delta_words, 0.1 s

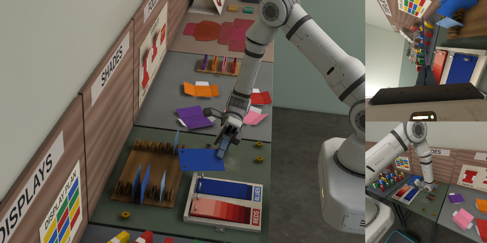R 161 934 1379, -31 33 -89, -23 88 40, 2. Base. Camera 1067, 3 51 86, 100 -5 0

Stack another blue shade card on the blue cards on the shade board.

R right 26 down 13 near 2 tipnear 5 cw 6 tipright 5 close 2 B500500500
